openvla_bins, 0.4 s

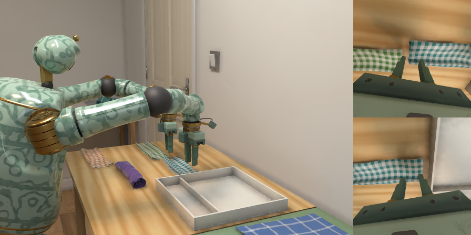R 55 163 1401, 0 98 20, 52 17 -83, 34. L -32 133 1594, 2 99 17, 25 16 -95, 35. Base. Camera 521, -1 -98 -21

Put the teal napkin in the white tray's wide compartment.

130 130 128 128 150 133 78 136 132 123 135 103 126 81 128 128 128
